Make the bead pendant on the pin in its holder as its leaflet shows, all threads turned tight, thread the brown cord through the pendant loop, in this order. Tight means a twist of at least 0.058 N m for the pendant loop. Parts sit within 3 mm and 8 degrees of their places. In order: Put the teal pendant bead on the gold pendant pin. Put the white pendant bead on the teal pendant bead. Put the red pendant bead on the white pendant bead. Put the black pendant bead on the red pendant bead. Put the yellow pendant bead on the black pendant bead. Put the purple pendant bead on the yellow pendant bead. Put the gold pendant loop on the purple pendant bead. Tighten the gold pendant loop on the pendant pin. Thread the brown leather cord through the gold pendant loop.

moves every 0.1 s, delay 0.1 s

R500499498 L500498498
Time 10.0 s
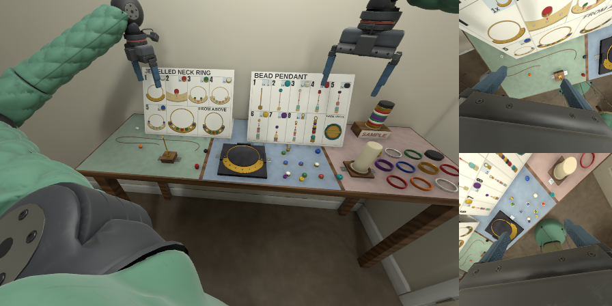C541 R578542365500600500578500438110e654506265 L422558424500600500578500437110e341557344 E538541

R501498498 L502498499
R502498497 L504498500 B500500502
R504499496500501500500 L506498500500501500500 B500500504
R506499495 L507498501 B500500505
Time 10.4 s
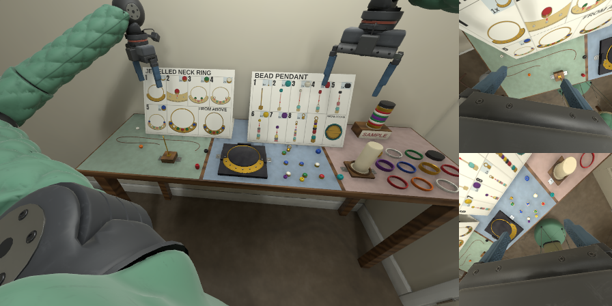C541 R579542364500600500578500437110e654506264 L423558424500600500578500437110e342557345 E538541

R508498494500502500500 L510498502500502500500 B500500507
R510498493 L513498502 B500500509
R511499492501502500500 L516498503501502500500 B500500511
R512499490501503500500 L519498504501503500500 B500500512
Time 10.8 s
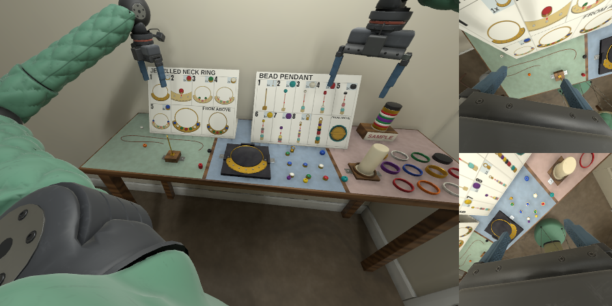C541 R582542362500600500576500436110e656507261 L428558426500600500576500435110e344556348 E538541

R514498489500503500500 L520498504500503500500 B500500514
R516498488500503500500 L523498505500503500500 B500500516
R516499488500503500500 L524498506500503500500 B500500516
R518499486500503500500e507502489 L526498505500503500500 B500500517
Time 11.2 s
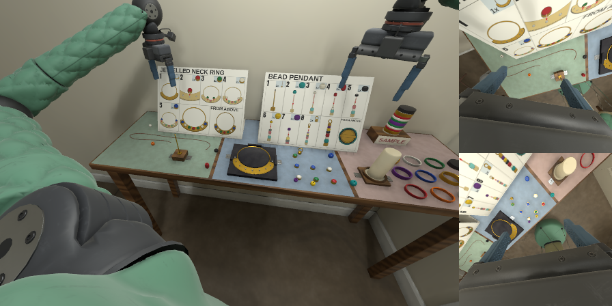C541 R588542358500600500573500432110e660508255 L437558428500600500573500432110e348553354 E538541

R519499485500504500500e508501486 L528498505500504500500 B500500519
R519498483500504500500 L530498505501504500500 B500500521
R520498483500504500500 L532498505501504499500 B500500522
R521498482500505500500 L533498505500505499500 B500500522
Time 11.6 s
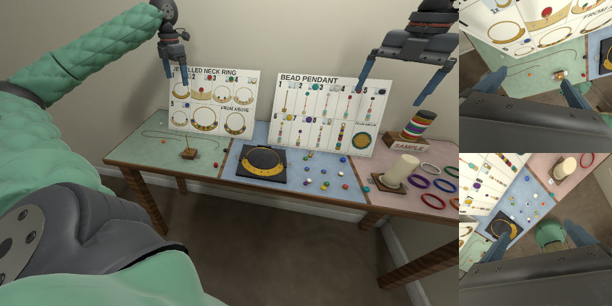C541 R596542352500600500570500428110e664508247 L450558431500600500569500428110e355549361 E538541

R521498482500505500500 L534498504500505500500 B500500522
R521498481500504500500 L535498504500505500500 B500500523
R522499479500505500500e509503480 L536498503500505500500 B500500524
R521499478500505500500 L536498503500505500500 B500500524
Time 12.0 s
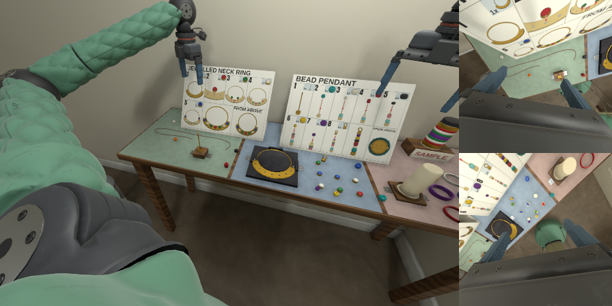C541 R605542344500600500564500424110e668510237 L464558433500600500564500423110e363544370 E538541

R521498478500505500500 L537498502501505500500 B500500525
R521499478500505500500 L538498501501505499500 B500500525
R521499478500505500500 L537498501500504499500 B500500525
R520498477500505500500 L537498500500504500500 B500500524
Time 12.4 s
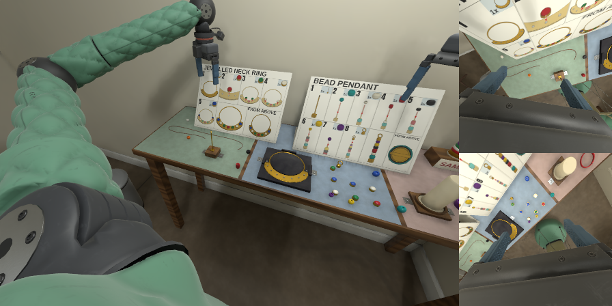C541 R614542336500600500558500419110e672511226 L480558434500600500558500418110e373538377 E538541

R519498477499505500500e506503479 L536498499500505500500 B500500524
R519498477499505500500e505502479 L536498498500505500500 B500500524
R517499478500504500500 L533498499500505500500 B500500523
R517499478500504500500 L533498498501505500500 B500500523
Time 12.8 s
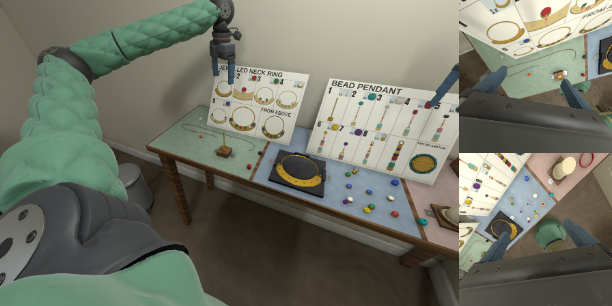C541 R622542326500600500552500415110e675512214 L495558435500600500552500415110e384533384 E538541

R516499478500504500500 L533498497501504500500 B500500522
R515498479500504500500 L532498496500504499500 B500500520
R513499480500504500500 L529498496500504499500 B500500519
R512499481500504500500e503504484 L527498496500504500500 B500500519
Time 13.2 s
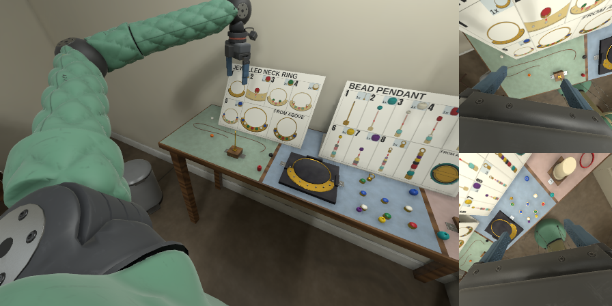C541 R629542318500600500547500412110e677515204 L509558434500600500546500411110e394529389 E538541

R511499483500503500500e502502485 L525498496500503500500 B500500517
R511498483500503500500 L523498496500503500500 B500500515
R509498484500503500500 L521499496500503500500 B500500514
R508498486500503500500 L519498496 B500500513
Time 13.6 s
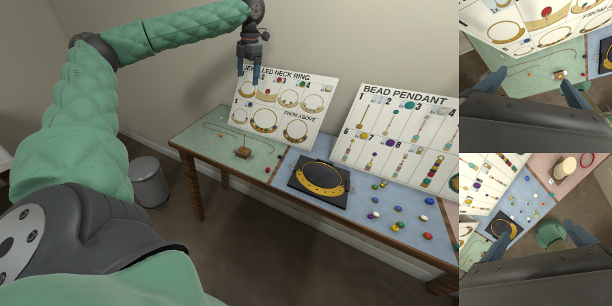C541 R633542311500600500542500409110e678516196 L519558433500600500542500409110e402526392 E538541

R507499488500502500500 L516498496501502500500 B500500511
R506499489500502500500 L513498496 B500500509
R505499491 L511498496500502500500 B500500508
R504499493500501500500 L508498497 B500500506
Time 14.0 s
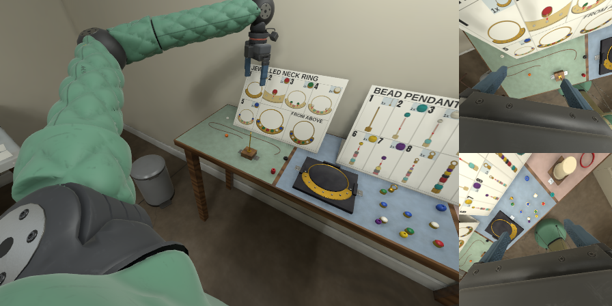C541 R636542306500600500539500408110e678517191 L526558432500600500540500408110e407524394 E538541

R502499495 L506499498 B500500504
R501499496
L501498499
hold
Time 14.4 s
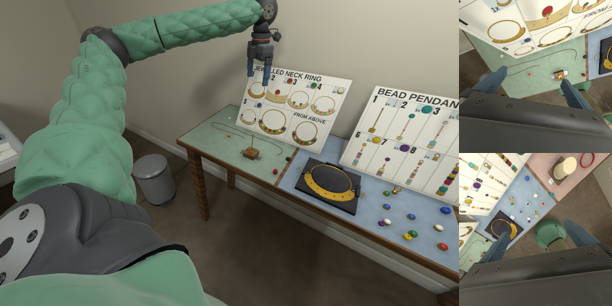C541 R637542305500600500539500408110e678518190 L528558431500600500539500408110e409523394 E538541

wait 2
E493500
E470500
E438500
E409500
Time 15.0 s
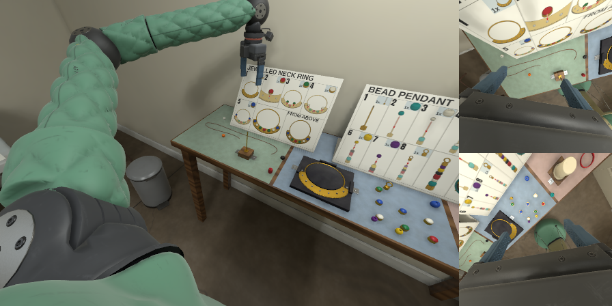C541 R632542313500600500544500410110e680518201 L516558433500600500544500410110e399523388 E535541

E397500
E407500
E436500
hold
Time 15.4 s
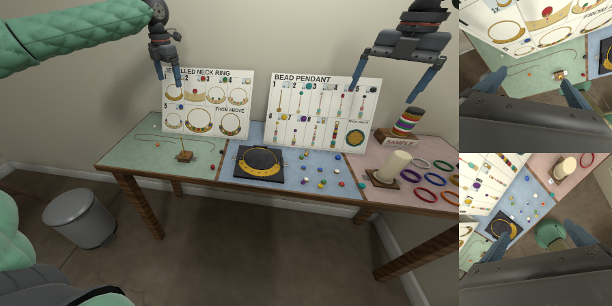C541 R588542359500600500576500435110e677518275 L434558423500600500576500435110e344523336 E511541

hold
hold
hold
hold
hold
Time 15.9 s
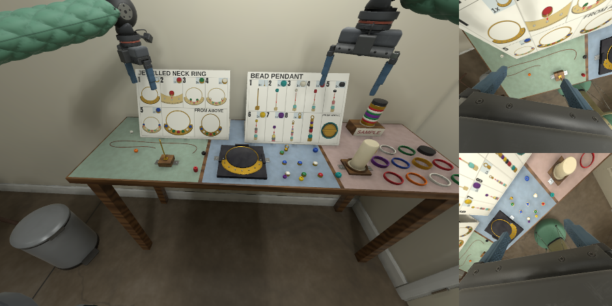C541 R578542366500600500581500441110e673518289 L419558418500600500581500441110e336523324 E507541

R501501498500499500460 L499499499500499500500
R502504498499497501460 L497501500500496500500e503495502
R505511497498493501460 L490507502500490500500e502488498
R509520495497489502460 L483512504500483500500e500482493
R513531492496483503465 L473519506500474500500e500479491
